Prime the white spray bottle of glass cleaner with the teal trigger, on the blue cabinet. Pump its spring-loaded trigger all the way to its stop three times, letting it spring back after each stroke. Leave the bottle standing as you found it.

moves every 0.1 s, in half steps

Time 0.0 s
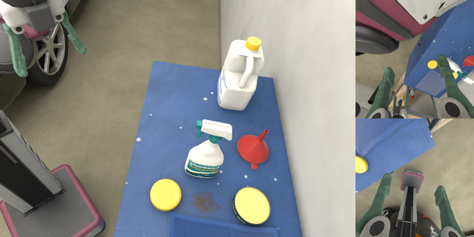C554 R468632242500600500423500436100e410591249 L451587337500600500577500564100e463550393

hold
L506500499503496504500
L518502497505490507500
L531504492508484513500
L543506490511480518500
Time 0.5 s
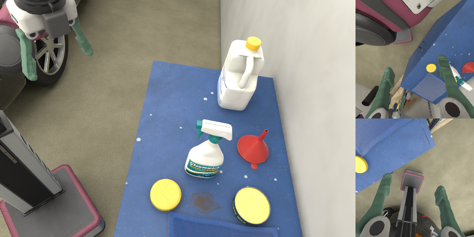C554 R468632242500600500423500436100e410591249 L454588336494600504572502569100e465550391

L549508491510476523500
L549510491508474523500
L548512493508472521500
L548512495506472519500
L546514496501472518500
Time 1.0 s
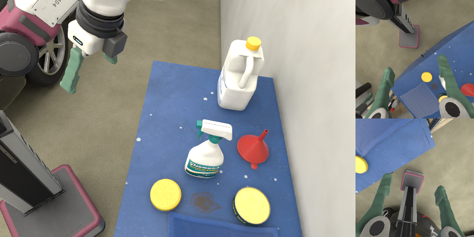C554 R468632242500600500423500436100e410591249 L470591334469595507549510587100e471552387

L546516496499470518500
L546516498499470518500
L547514500497470517500
L545514500495470517500
L543514500495470517500
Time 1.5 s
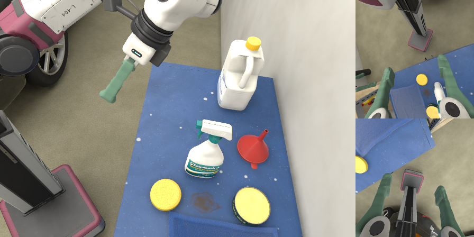C554 R468632242500600500423500436100e410591249 L481595334453588494522518596100e476560387

L543514500493470516500
L543514502490470514500
L542514505490468514500
L542516505490470514500
L542516507490470514500
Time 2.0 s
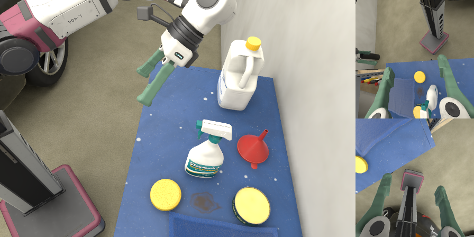C554 R469632242500600500423500436100e410591249 L495600335444577469486528595100e479569389

L540514507490470514500e505530507
L540514507488470512500e505526507
L540514507488470512500
L538514509488470512500
L539516511488470512500
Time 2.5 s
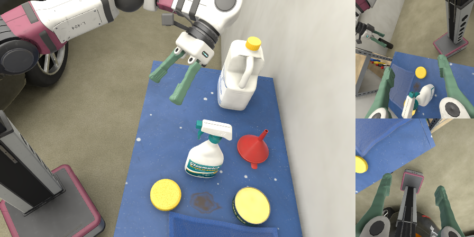C554 R468632242500600500423500436100e410591249 L506604338448565445455535583100e480578391

L539518511488470514500
L539516511488470514500
L539518511486470513500
L537520512486470513500
L535520512488470514500
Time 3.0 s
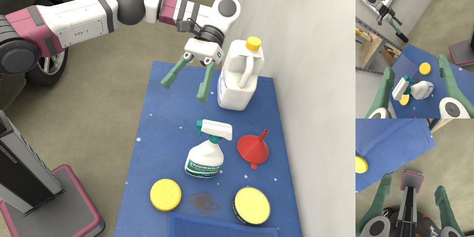C554 R468632242500600500423500436100e410591249 L517609341459549423429536561100e480589393

L535522512488470514500
L537524512486472515500
L535526512487472517500
L534530510487472519500
L532532508489472518500
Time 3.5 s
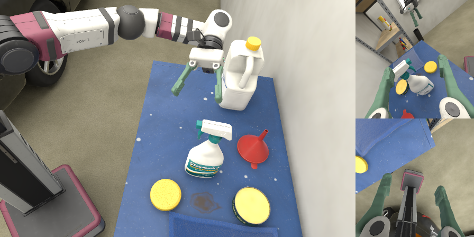C554 R468632242500600500423500436100e410591249 L526616344474535410412529537100e480600394

L530532507489472518500
L530536507489472518500
L529540503489472520500
L528542499490474522500
L524542498492478522500
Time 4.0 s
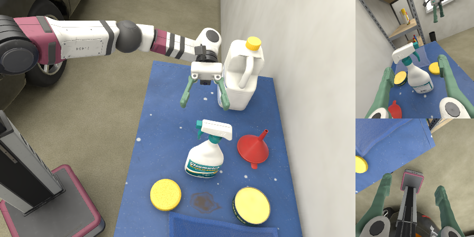C554 R468632242500600500423500436100e410591249 L534627345495521402401511508100e478611393

L519538494493480520500
L513532494497484515500
L507524495498490511500
L504512497499494506500
L502504498
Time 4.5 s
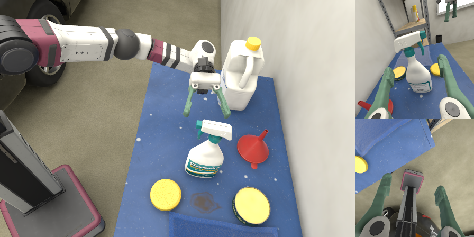C554 R468632242500600500423500436100e410591249 L537634344503518402400500497100e476617392

hold
hold
L500500498
L499502484500498500500
L498504466500498500495
L497506448500498500500
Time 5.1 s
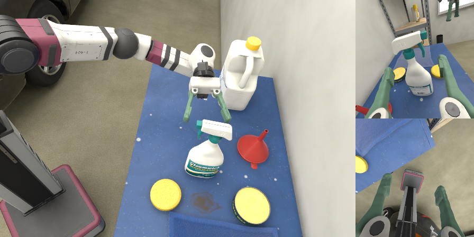C554 R468632242500600500423500436100e410591249 L537635339504518402400500496100e475618393

L498510435500498500487
L501510441
L503508453500498500477
L503506463
L501504473500500500481
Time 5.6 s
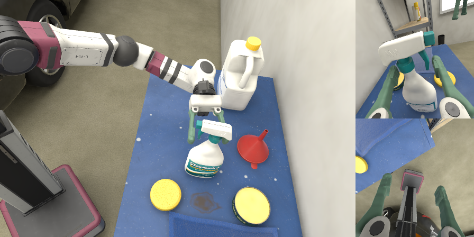C554 R468632242500600500423500436100e410591249 L538637325505517402400500494073e475622390

L499502484
L500502490500500500488
hold
L502500500500500500484
L504500501
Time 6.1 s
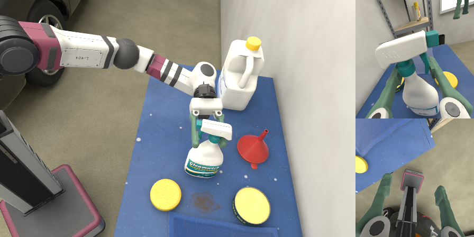C554 R468632242500600500423500436100e410591249 L538638323506517402400501494054e476623388

L506498499500500500490
L504498499500500502490
L502498500500500502490
L500498500500500502490
hold
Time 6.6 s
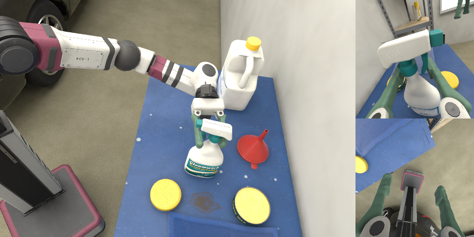C554 R468632242500600500423500436100e410591249 L539638323505518402400500494045e477623386

hold
hold
hold
L498496500
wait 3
L494496499500500500510
L492496499500500500516
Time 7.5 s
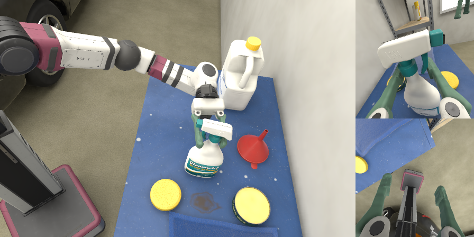C554 R469632242500600500423500436100e410591249 L539638323506518402400500494045e477623387

L490496500
L490496500500500500524
L494498499500500500500
hold
L498500500
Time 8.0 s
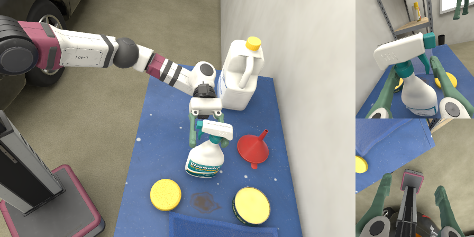C554 R468632242500600500423500436100e410591249 L538637323506517402400500494069e476622389

L500500500500500500488
L502502500
L502500500500500500478
L504500501
L506500501500500500475
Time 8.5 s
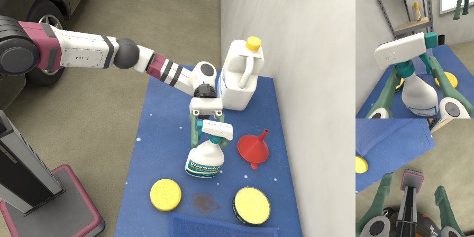C554 R468632242500600500423500436100e410591249 L538637323505517402400500494061e476623388

hold
L502500500
hold
hold
L496498501500500502506
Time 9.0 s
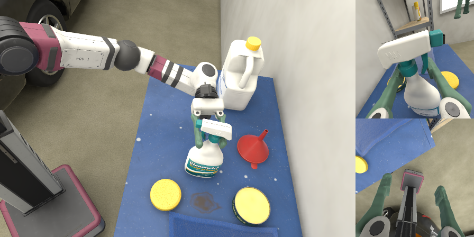C554 R468632242500600500423500436100e410591249 L539638323506517402400501494046e477623387

L494498501500500502515
L492498499
L490498500500500502523
hold
hold
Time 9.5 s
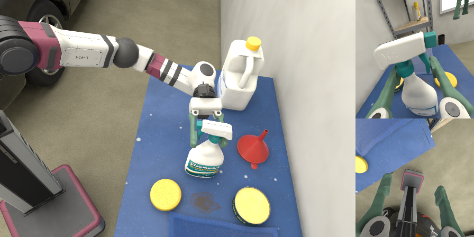C554 R468632242500600500423500436100e410591249 L538637323506518402400500494067e476622389

hold
L500500500500500500488
L502500500
L502500500500500500478
L504498499
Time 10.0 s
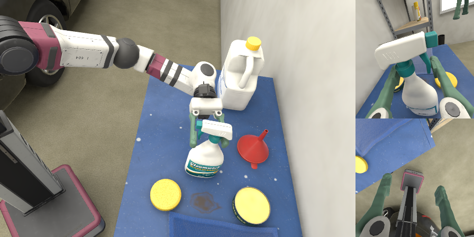C554 R468632242500600500423500436100e410591249 L538637323505518402400500494069e476623388

L506498499500500500471
L506500501
hold
hold
hold
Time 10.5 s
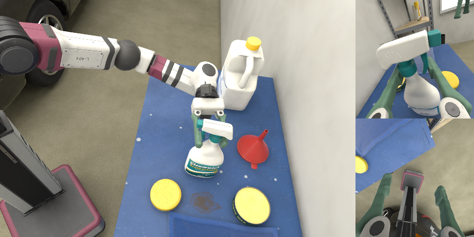C554 R469632242500600500423500436100e410591249 L539637323506518402400501494046e477623387

hold
hold
L498498498498500502492
L498498498498500502510
L496498499500500502506
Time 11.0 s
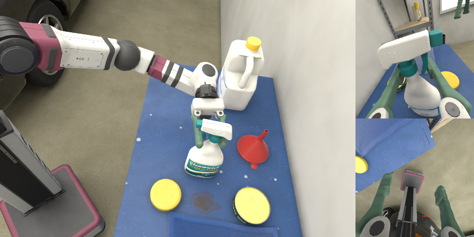C554 R469632242500600500423500436100e410591249 L539638323506517402400501494046e477623387

L492498499500500502515
L490498500
L492498499500500502514
L496498501
hold
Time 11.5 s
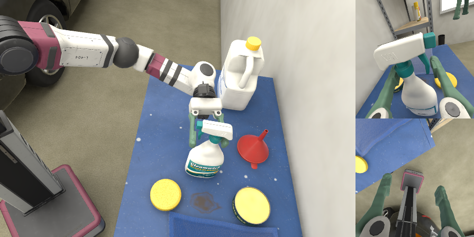C554 R468632242500600500423500436100e410591249 L538637323506518402400500494070e476622389

hold
L500498510500500500512
L499496527
L496490554500500500518
L493484583
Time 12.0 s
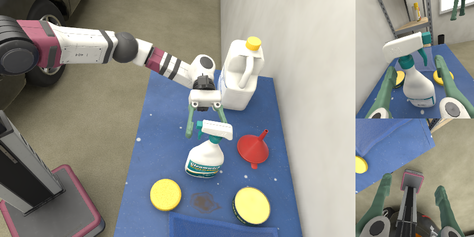C554 R468632242500600500423500436100e410591249 L537636329506518402400500494088e475620392

L494484591500500500512
L495484582
L496488566
L496492545
L497494527
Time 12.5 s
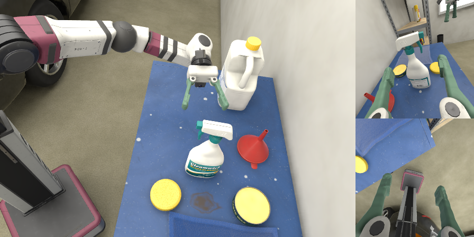C554 R468632242500600500423500436100e410591249 L536632350506518402400500494100e473614396

hold
hold
hold
L500500500
hold
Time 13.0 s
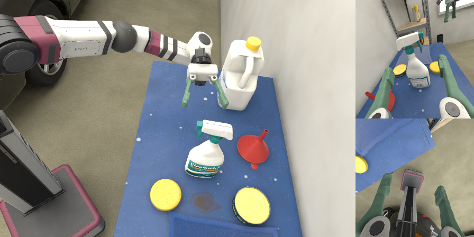C554 R468632242500600500423500436100e410591249 L536632351506518402400500494100e474614396

hold
hold
hold
